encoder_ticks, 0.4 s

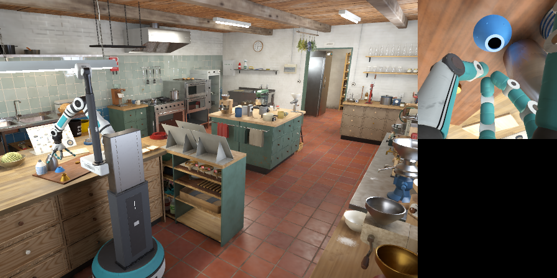R joints -20 32 102 -7 38 30, 607 180 134, 16 -3 -99, 98 -8 16, 7, tips 0 -12 144, 105 -34 136, 7 9 144, -7 9 145, -108 -35 134. Torso joints 795. Base. Camera -1758 1084 975, 59 -75 -30, -78 -62 0
1820,2417,3208,1966,2477,2394,7,0,-12,144,105,-34,136,7,9,144,-7,9,145,-108,-35,134,795,0,0,2048

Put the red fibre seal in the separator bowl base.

1903,2351,3361,2012,2420,2219,12,0,-16,146,114,-37,128,9,13,146,-9,13,146,-113,-37,129,795,0,0,2048
